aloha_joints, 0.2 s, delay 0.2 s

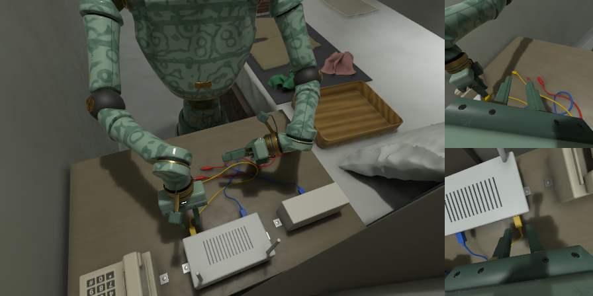R joints 53 11 -49 72 61 -100 65, 594 -98 80, 32 5 -95, 11 -99 -2, 30. L joints 33 25 -35 90 121 -87 -94, 439 37 137, -12 -90 -42, -62 40 -67, 31. Torso joints 354. Base. Camera 799 -56 702, -57 12 -82, 17 98 2
[0.570, 0.438, -0.603, 1.570, 2.105, -1.516, -1.639, 0.28, 0.921, 0.198, -0.850, 1.261, 1.065, -1.738, 1.127, 0.28, 0.354, 0.000, 0.000, 0.000]

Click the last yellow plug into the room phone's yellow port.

[0.609, 0.489, -0.680, 1.566, 2.144, -1.439, -1.201, 0.28, 0.806, 0.217, -0.744, 1.481, 1.199, -2.126, 1.773, 0.28, 0.354, 0.000, 0.000, 0.000]
